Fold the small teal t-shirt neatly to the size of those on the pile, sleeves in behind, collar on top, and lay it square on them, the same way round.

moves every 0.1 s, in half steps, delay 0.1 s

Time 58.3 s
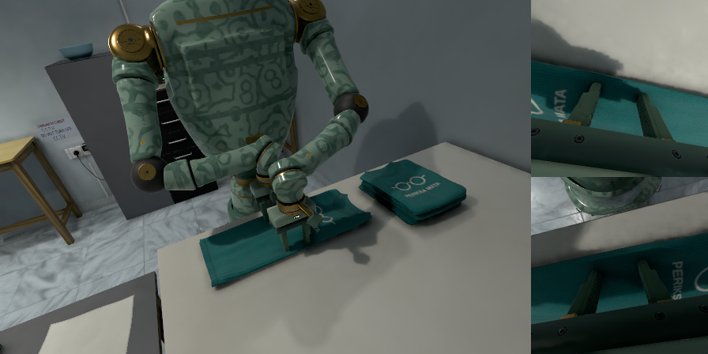C532 R488635413500600500593500538049e419575393 L501636381501600500407501463051e549567434

R499506501 L500506500
R499506501 L500506500
R500504500 L499506501
R500504500
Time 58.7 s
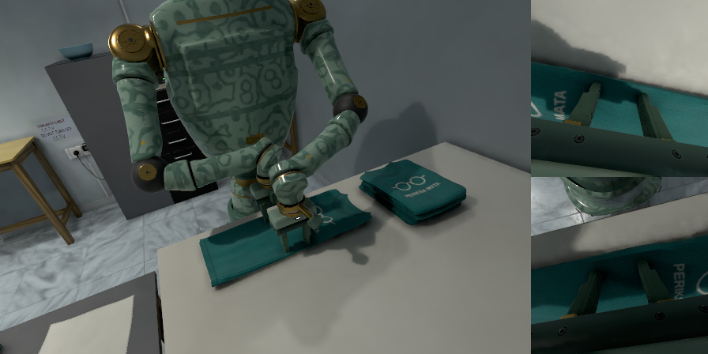C532 R488637413500600500593500538049e419575394 L501637381501600500407501463050e549567434

R500506500 L501506501
R500506500
R500504500
hold
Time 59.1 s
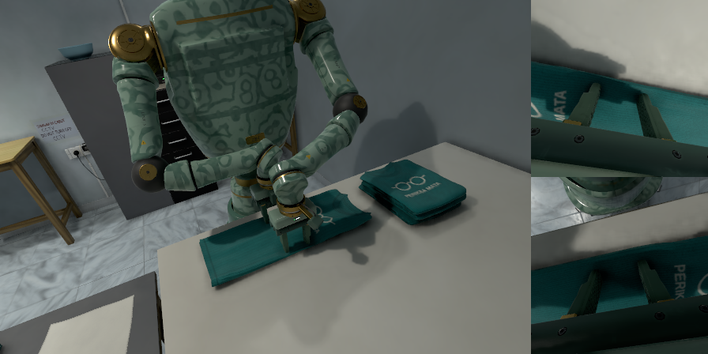C532 R488637413500600500593500538049e419575394 L501637381500600500407500463050e549567434

hold
R500504500500500500495 L500504500500500500494
hold
L501506501
hold
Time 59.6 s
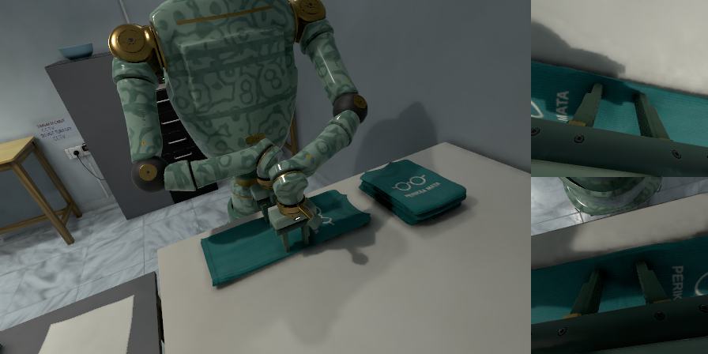C532 R488637413500600500593500538045e419575394 L501637381500600500407500463045e549567434

R499506499500500500496 L501506501500498500496
hold
R497504500501500501495 L501504501501500499495
hold
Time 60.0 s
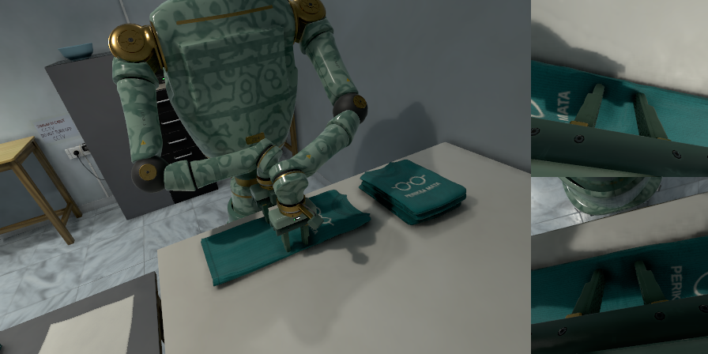C532 R488637413500600500593500538037e419575394 L501637381500600500407500462037e549567434

R500504500500500500496 L501506501500500500496
L501506501
R500506500500502500495 L501506501500500500495
hold
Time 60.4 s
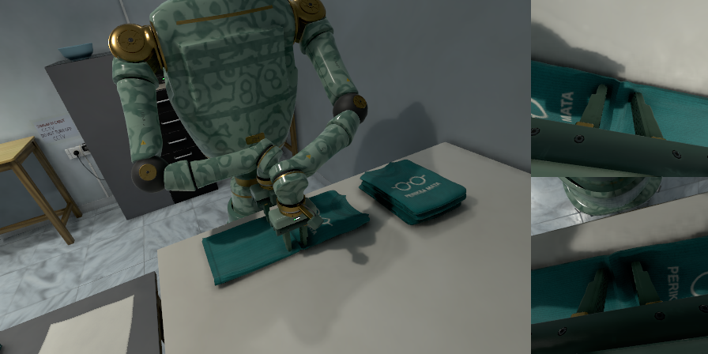C532 R488637413500600500593500538029e419575394 L501637381500600500407500463030e549567434

R499504499500500500495 L501506501500500500495
hold
R499504499500500500495 L501506501501498499495
hold
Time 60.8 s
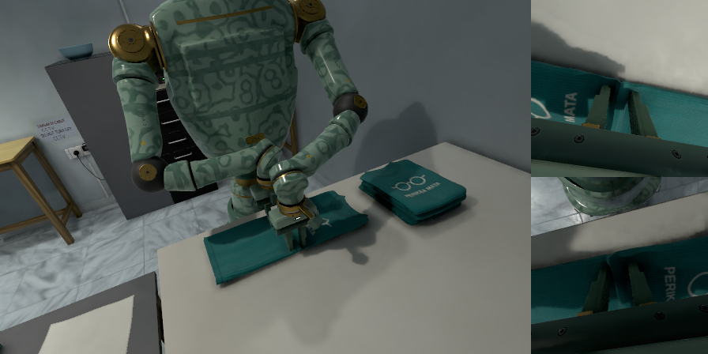C532 R488637413501600500593499538021e419575394 L501637381500600500407500463022e549567434

R499506501499500501495 L501506501500500500494
hold
R499504501500500500495 L501506501499500499495
hold
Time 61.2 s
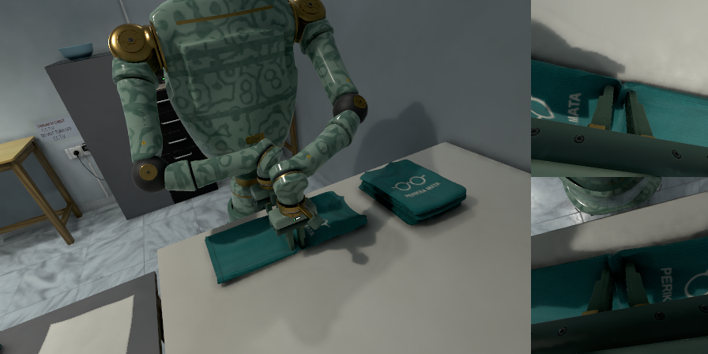C532 R488637413500600500593500538014e419575394 L501637381500600500407500463015e549567434

R499506499501500501493 L500506500500500500493
R499506499501500501493 L501504501500500500493
R500504500 L501506501500500500495
L501506501500500500495
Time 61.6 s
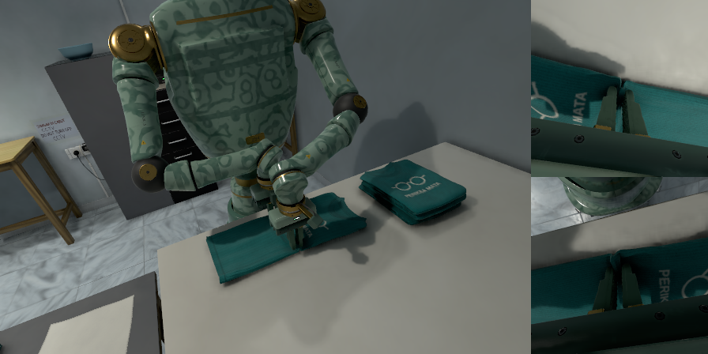C532 R488637413500600500593500537008e419575394 L501637381500600500407500463008e549567434

hold
hold
hold
hold
hold
hold
hold
hold
R500506500
hold
hold
R500504500
hold
hold
hold
hold
hold
hold
hold
hold
hold
hold
hold
hold
R499506501
hold
R500504500
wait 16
R500506500
hold
hold
R500504500
L500508500
L500506500
L501506501
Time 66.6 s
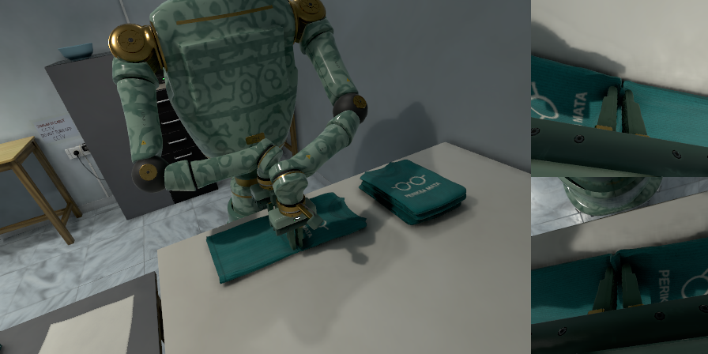C532 R488637413500600500593500537008e419575394 L501637381500600500407500463008e549567434

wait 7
R497496500 L501498501
R497486500 L501490501500498500500
R500476500 L500482500
R500472500 L500474500
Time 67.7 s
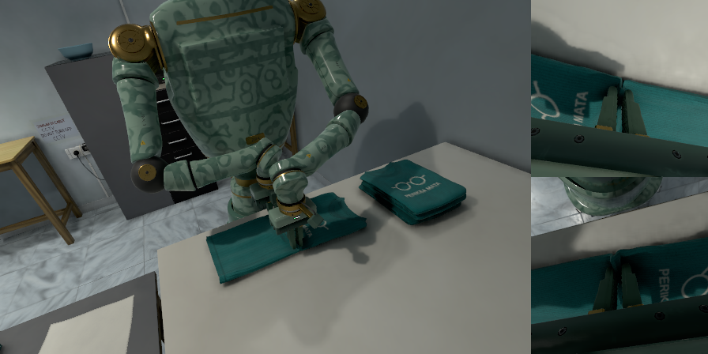C532 R488636413500600500593500538008e418575394 L501636381500600500407500462008e549567434

R500468500 L501468499
R500464500 L501464499
R501458499 L500458497
R501454499 L500454497
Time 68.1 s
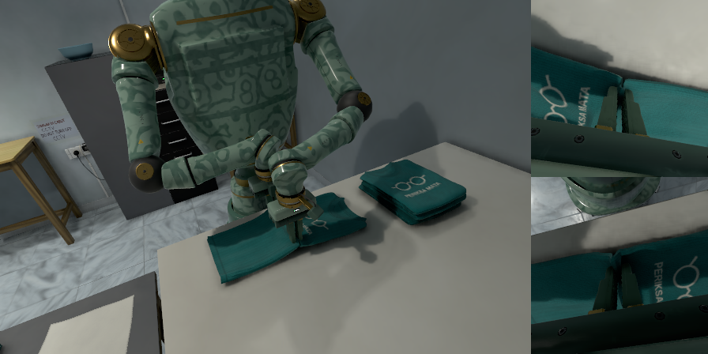C532 R488629413500600500593500537008e419573391 L501629381500600500407500462008e552565433

R500452497 L501452496
R501452496 L501452496
R503452494 L503450494
R504450496 L503450494
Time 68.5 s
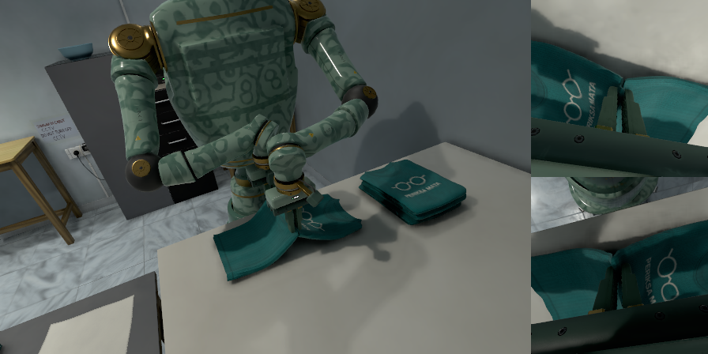C532 R488619412500600500593500537008e420569387 L501619380500600500407500462008e554561430

R504448493 L504448493
R504448490 L504448490
R505448488 L504448487
R505448488e516466474 L504446487
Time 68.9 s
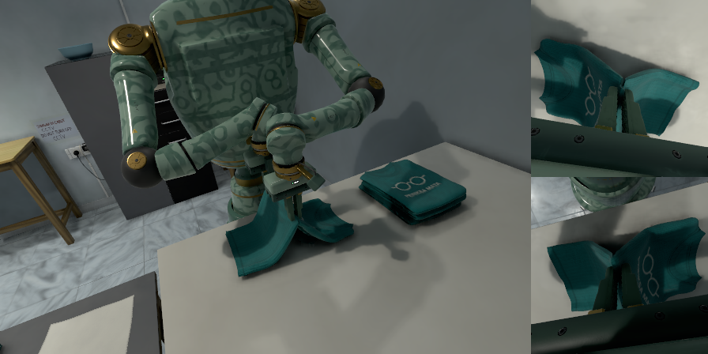C532 R489608410500600500593500538008e424563381 L502608379500600500407500462008e557555427

R505448488e516466477 L505446488
R505448488 L505448488
R506448487 L505450486
R508450485500500500500 L506452484
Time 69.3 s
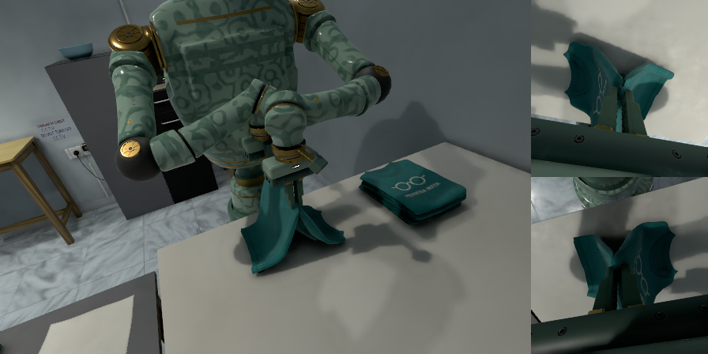C532 R490597407500600500593500538008e427555375 L503597376500600500407500462008e559548423

R508450483 L508450483
R506452481500498500500e508462483 L507450480500498500500
R506454481e508466485 L507452480
R507454480e506462484 L509454481
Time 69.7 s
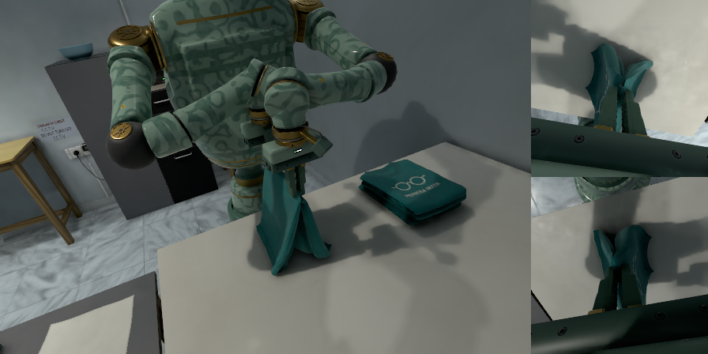C532 R491586404500600500592500538008e429545370 L505586372500600500408500462008e559541419

R506456484500498500500e508462485 L509456484500498500500
R504458487e505464488 L508458488
R502462489500496500500e504468490 L507462493500496500500
R501464490500492500500e502470491 L508464494500492500500
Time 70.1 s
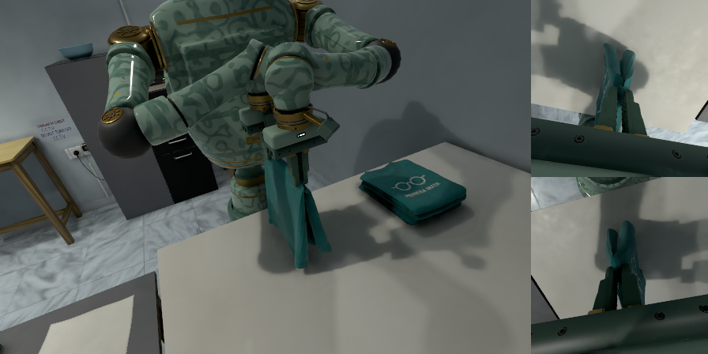C532 R493576400500600500592500539008e430537367 L506577369500600500408500461008e560534417

R501466493500488500500e504474493 L513466498500488500500
R501466493500486500500e503476494 L517466499500484500500
R501470493500482500500e503478494 L519468503500482500500
R500472492499480501500e501482496 L519472506500480500500
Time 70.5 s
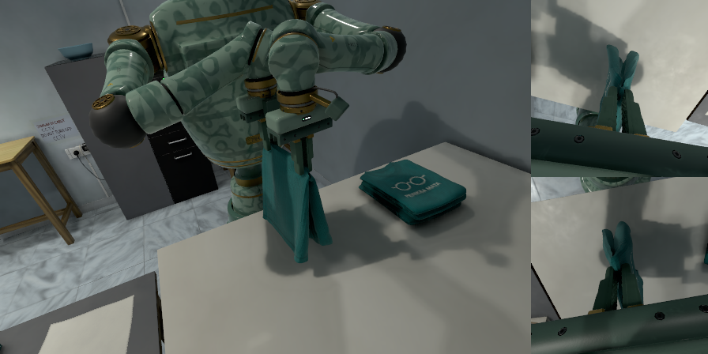C532 R493569398500600500588500547008e431531365 L509569368500600500412500453008e562527416

R498476493499480501500 L520476507500480500500
R500478497500480500500 L519478509501480499500
R501482499500480500500 L521482513501478499500
R501484499501478499500 L521484516501478499500
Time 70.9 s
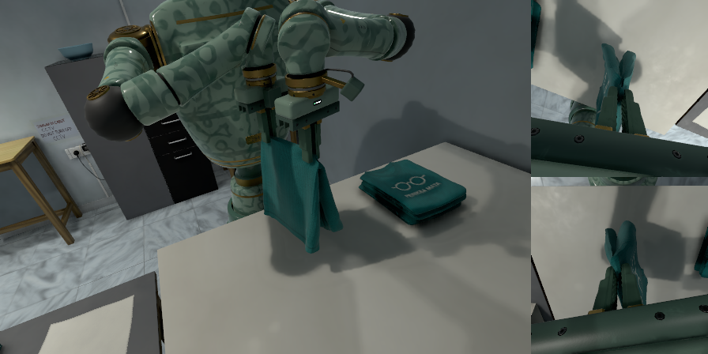C532 R493564396500600500581500559008e431528365 L513564369500600500420500441008e566522417

R501486501501476499500 L524486519501476499500e523488513
R503488503501476499500 L525486523501476499500
R507488504503474497500e504492498 L527486527503474497500
R509488505504474498500 L527488530504474496500
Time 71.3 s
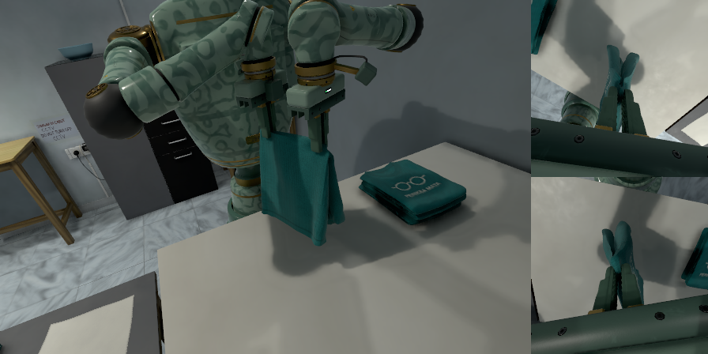C532 R493561396501600501569499572008e432527365 L518561373501600501431501427008e571519420

R509490505504474498500 L527490530506474497500
R512492508503474497500 L529492531506474497500
R513494509503474497500 L529494534506474497500
R515496511504476498500e513500504 L529496537506474497500
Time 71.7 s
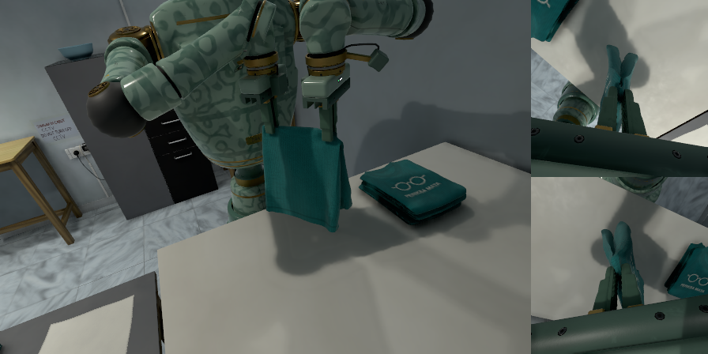C532 R496559397502600504553495584008e433527365 L524559379503600504447505415008e577514424

R518498513506476497500e514500505 L529496540504476498500
R519498517506476497500e520508507 L533498544504476498500
R524500524506476497500 L535498551506476497500
R530500530504476498500 L537498558508476497500
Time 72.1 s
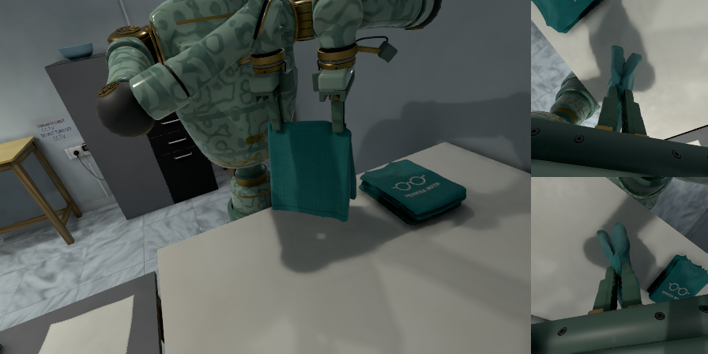C532 R499558400503600508537491593008e437528366 L531558388503600507464508407008e584510431

R531498534504476498500 L539498562507476498500
R532498537507476498500 L539498565507476498500
R530500538507478498500 L536498562507478498500
R529500537506480500500e535498515 L533498559508480500500
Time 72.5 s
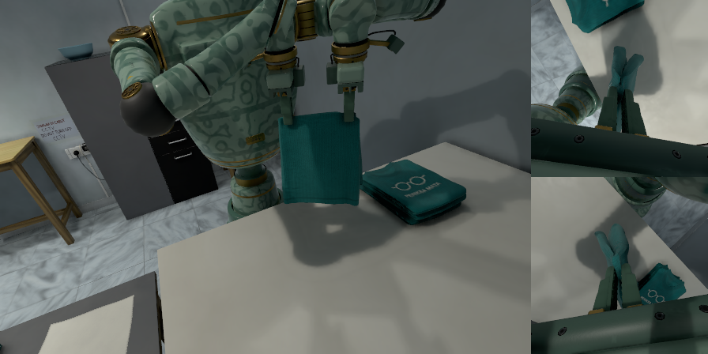C532 R506558407502599513519487597008e445530369 L540558400503599512481513403008e593507442

R526500534504482498500 L528500555507482498500
R523498531504486498500 L522500550506484500500
R517498529504488498500 L519498544504486498500
R515498525503488500500 L518498537504488498500
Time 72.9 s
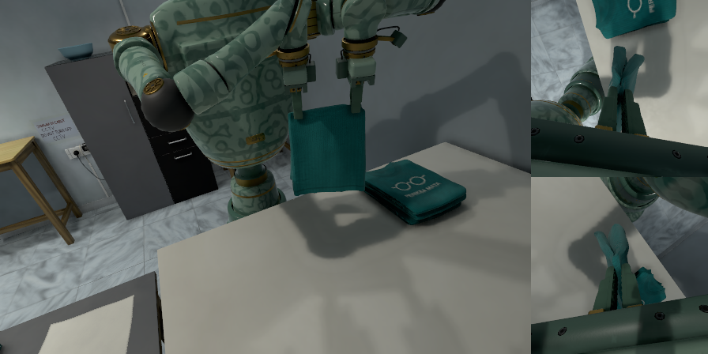C532 R512558414501599517506483598008e452530373 L546558412501599517495517402008e599506452

R514500523503490500500 L515498535504490501500
R513500525503492500500 L512498535504492501500
R511500523503492500500 L512498532503492500500
R510498522503492500500 L510498531501492499500
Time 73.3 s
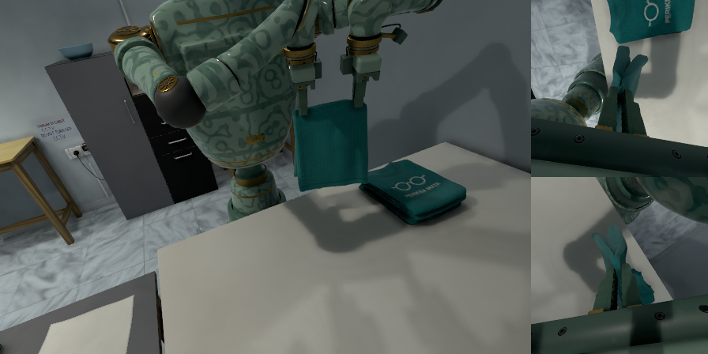C532 R515558419499598519498481598008e457530376 L549558420499598519502519402008e602505460

R507498519503494500500 L507500528503494500500
R505498518 L504500522503496500500
R501500511 L501498514
R499500504 L500498506
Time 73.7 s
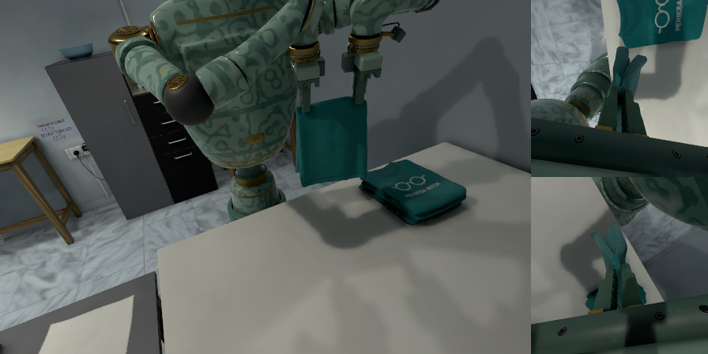C532 R517558424499598521494479598008e460530378 L551558426498598521507521402008e603505466

hold
hold
hold
hold
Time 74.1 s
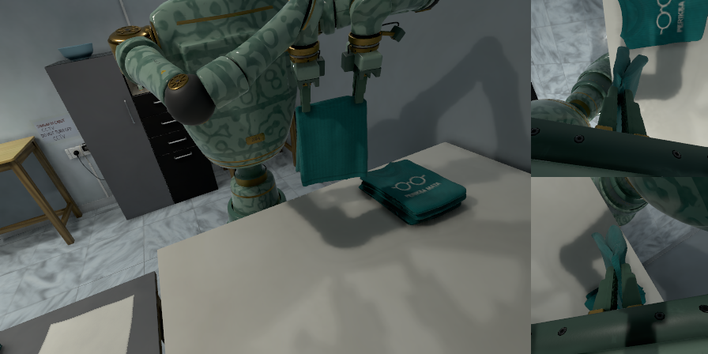C532 R517558424499598521494479598008e460530378 L551558426499598521507521402008e603505466

R499498501500498500500
hold
B500501501
B503505509
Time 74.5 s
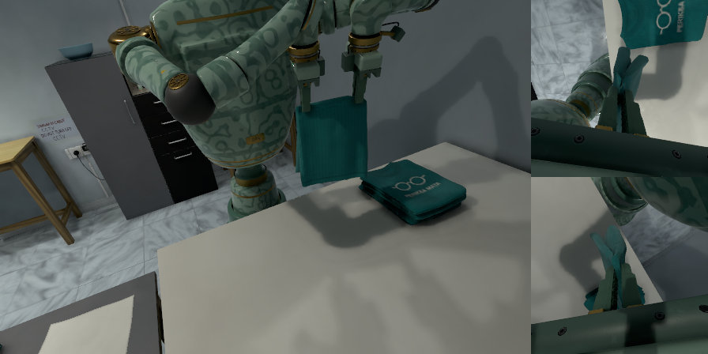C532 R517558424499598521493479598008e460530378 L551558426499598521507521402008e603505466

B508513525
B513522542
B517530555
B520535564
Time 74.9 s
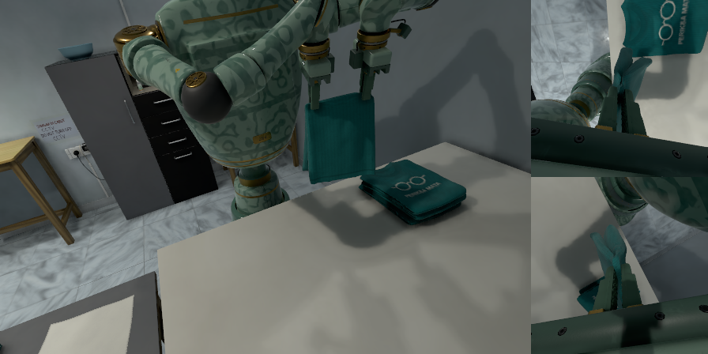C532 R526558427498598521487479597007e473530377 L559558431498598521513521403008e610505475

B520536566
B519534564
B517530556
B513523543
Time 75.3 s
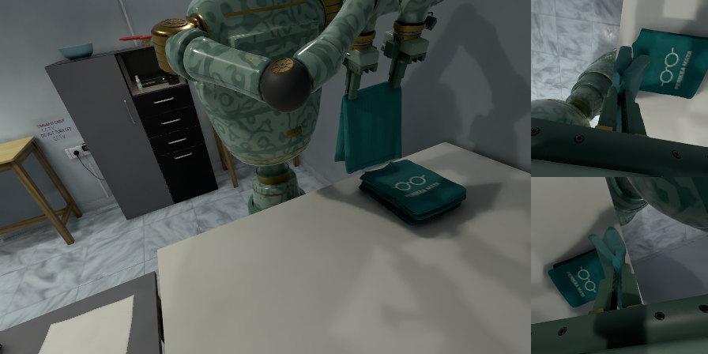C532 R552558438493598520468479593007e509530379 L584558449493598520532521408008e624505501

B508515527
hold
hold
hold
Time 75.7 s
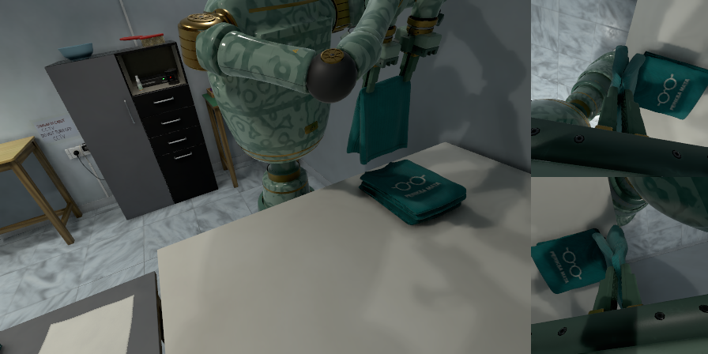C532 R563558445491598519460479589007e525530382 L594558459491598519540521411008e629505514

hold
hold
hold
hold
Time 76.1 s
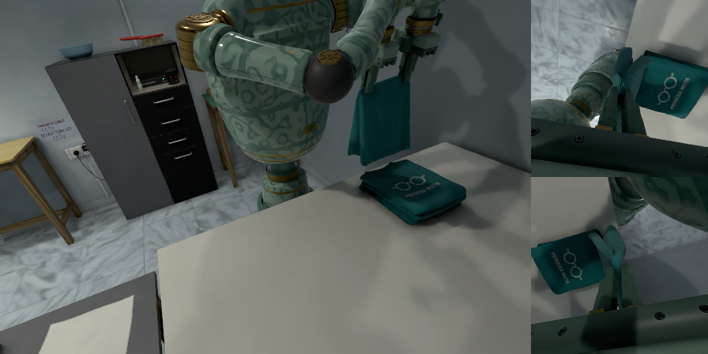C532 R562558445491598519461479589007e524530382 L593558458491598519539521411008e629505513

hold
hold
hold
hold
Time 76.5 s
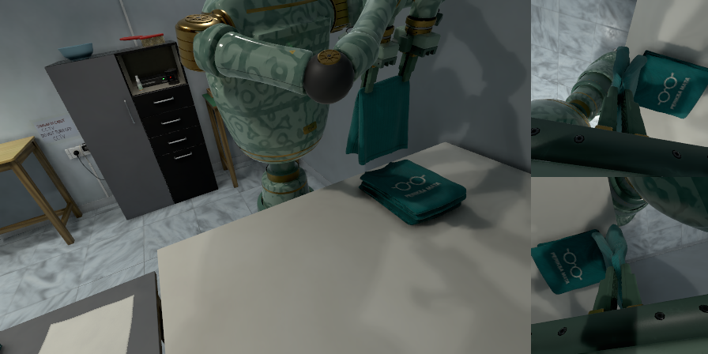C532 R562558444492598519461479589007e524530382 L593558458491598519540521411008e629505514

hold
hold
hold
hold
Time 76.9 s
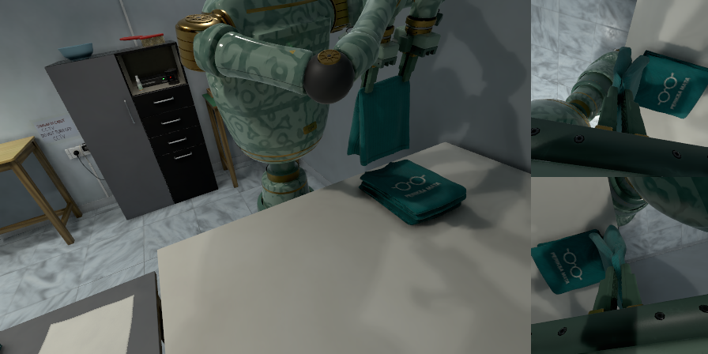C532 R562558444492598519460479589007e524530382 L593558458491598519540521411008e629505514

hold
hold
R496504507500502500500 L497504506500502500500
R494508516503502500500 L495508512501502501500
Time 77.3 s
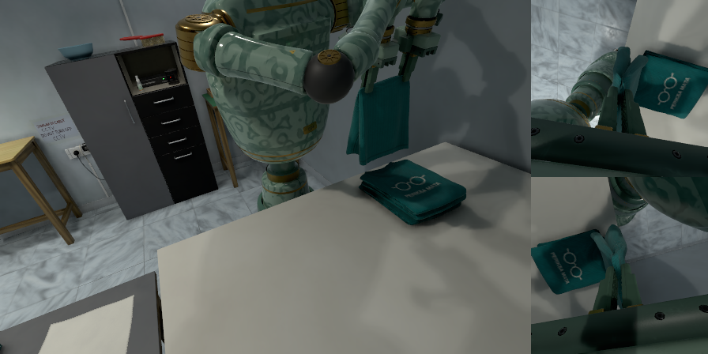C532 R562558445492598519461479590007e525530382 L593558458492598519539521410008e629505514

R492510517 L492510517503502500500
R494512516501500501500 L492512517503500500500
R492514515501500501500 L494514516
R492516515504500501500 L494516513503500503500
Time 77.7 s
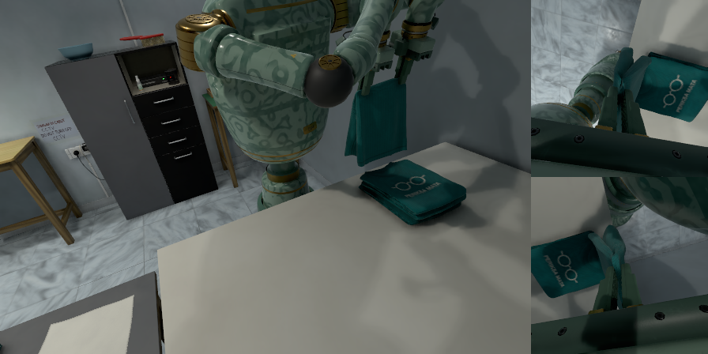C532 R561561448491597520462478590007e525533383 L592561461491597521538522410008e629507515

R494518513 L494518513
R495522509 L495520509503500500500
R496524507501500501500 L496524507503498500500
R497528506e492534509 L497528506
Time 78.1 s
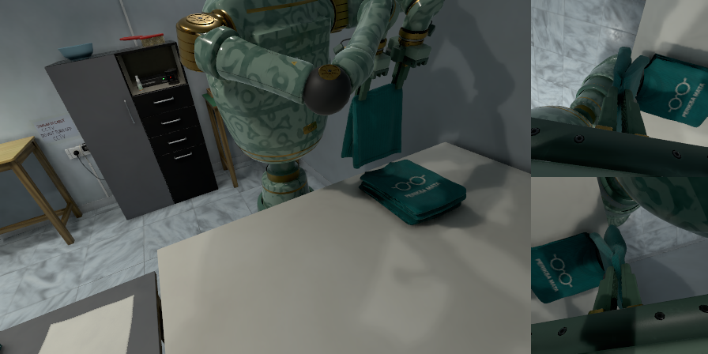C532 R560565451491597522462476589007e524537384 L591565464491597523538524411008e628509516

R497528503503500500500 L499528504501500501500
R499526501 L499526501
R502522491 L501522493
R505518483 L506518484
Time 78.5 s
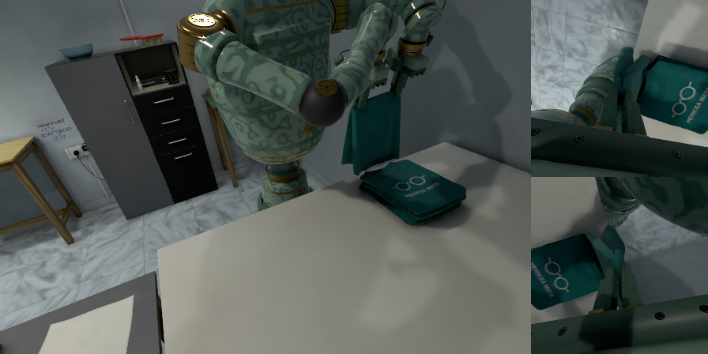C532 R560571451490597524462474589007e522543386 L591572464490597524538526411008e629513516

R510514474 L510514474
R513512468 L513512468
R514512467 L514512467
R511512470501500501500e488512495 L513510468501500499500
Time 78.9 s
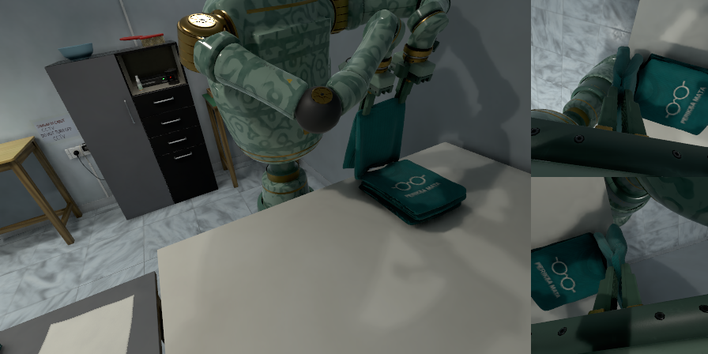C532 R562575445490597524462474589007e520546384 L593575458490597524538526411008e629515512

R511510470e488512495 L513510468
R513510468e490508493 L513510468501500501500
R514510467501500501500e491508495 L514510470
R513512468 L514512470
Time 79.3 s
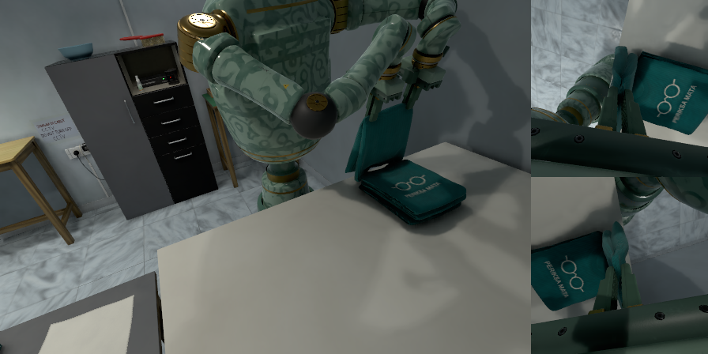C532 R565577438490596525462473588007e517548383 L596577451489596525537527411008e629516505

R511514470 L513514471501498499500
R511516470500500500500 L511516470503498500500
R511520470501500501500 L511518470
R513520471 L513520471501500501500
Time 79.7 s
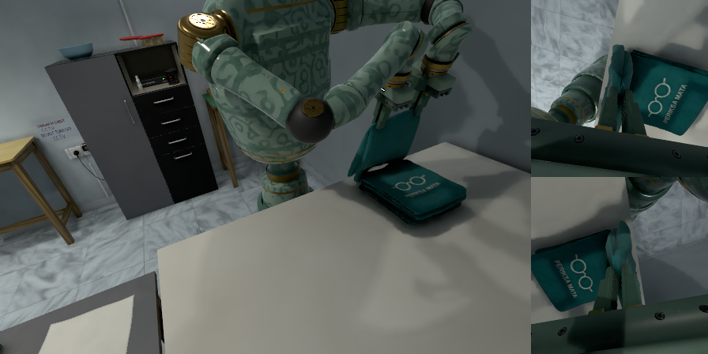C532 R568581431489596526462472588007e515550382 L599581445489596527538529412008e629518499

R511522473503500500500 L511522473
R511524473 L511522473
R510524471501500501500 L511522473501500499500
R510524471e493516510 L511524473503500500500
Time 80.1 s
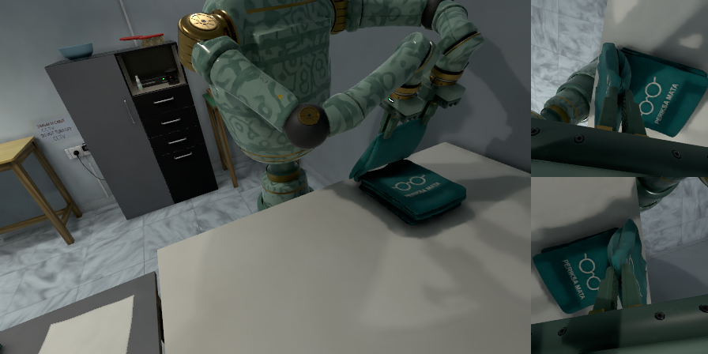C532 R571586425488595528462470588007e513553382 L602586438488595527538530412008e628521493

R511524473 L510526474
R510524477500500500500 L511524475500500500500
R509524475 L511524475500500500500
R509526475503500500500 L510524474
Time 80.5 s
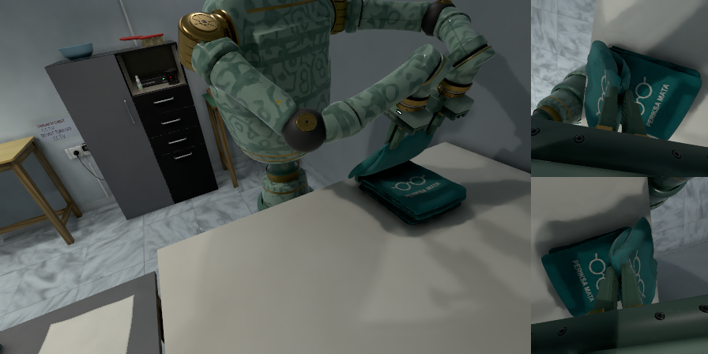C532 R573591419488595528463469587007e512556384 L604591433488595529537531413008e626525487

R509526475 L509526475
R510524477 L510526477500500500500
R510524477 L510526477
R510526477 L509526478503500500500
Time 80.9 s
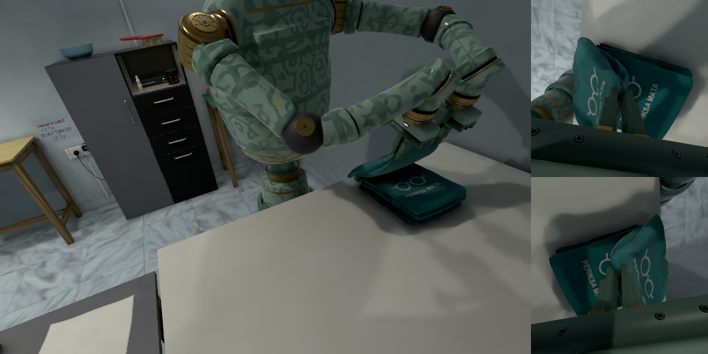C532 R575597414488595530463468587007e512558386 L607597427487595529537532413008e624528482

R507526477500500500500 L509524478
R507524477 L509524478
R509524478501500501500 L509524478
R507522480 L509524478500500500500
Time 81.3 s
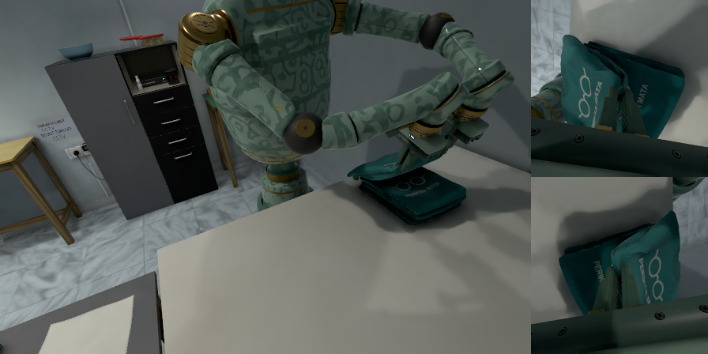C532 R577603409487594530463467587007e512559388 L609602422487594531537533413008e621532476

R507522480 L510524480
R507522480500500500500 L507522480
R508522483 L506520481500498500500
R508522483500500500500 L508520483
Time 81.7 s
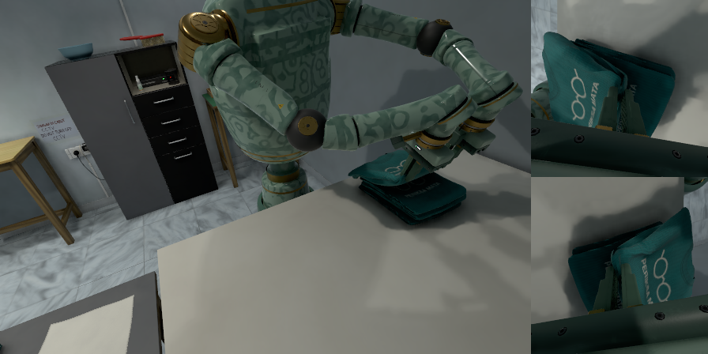C532 R579608404486594531463466586007e514558390 L611608418487594531537534413008e618536471

R507520480 L509520481501500499500
R506518481 L508520483
R506518484 L506520484500500500500
R506518484 L506518484
